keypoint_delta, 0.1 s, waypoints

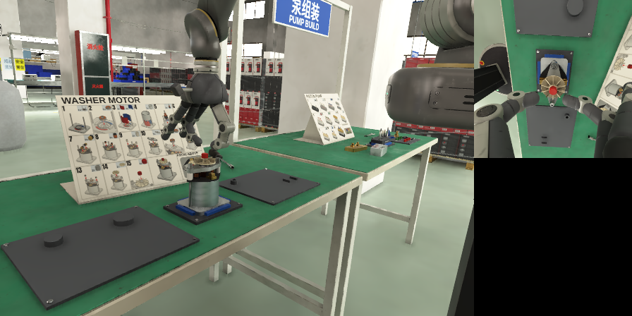R -71 168 784, 1 100 -1, -74 2 67, 39, tips 0 -36 161, 30 124 157, 0 27 160, -30 124 157. Base. Camera 328, 1 24 97, 100 -5 0

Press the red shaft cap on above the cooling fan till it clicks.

R511458495504500496496500506t500499498i500499500m500506499r500499500 B500500500
